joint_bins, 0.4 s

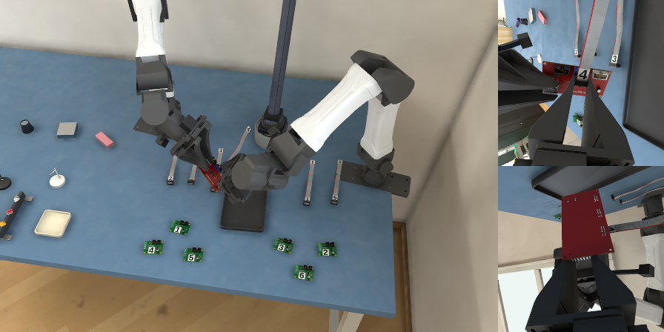R joints 26 -27 135 32 47 -36, 256 -95 138, 13 82 -55, -98 17 2, 19. L joints 42 7 117 21 45 47, 235 -50 121, -17 -80 -58, 8 57 -81, 16. Camera 929 220 1028, -61 -19 -77, -30 95 0

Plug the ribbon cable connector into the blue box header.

128 128 128 128 128 128 30 128 132 135 111 118 130 21
